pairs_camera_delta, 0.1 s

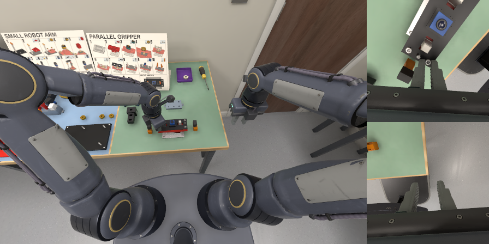R 221 -3 588, 0 52 85, 100 -6 4, 32. L -117 26 680, 1 52 85, 53 72 -45, 9. Base. Head -4 58. Camera 670, 0 -53 -85

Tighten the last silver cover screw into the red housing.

R: position x=+0 y=+0 z=+0 rotation rx=+0.0 ry=+0.1 rz=+0.0 | L: position x=-1 y=+0 z=+0 rotation rx=-0.1 ry=-0.6 rz=+0.0 grip=-3 | base forward=+0 left=+0 turn_left=+0.0
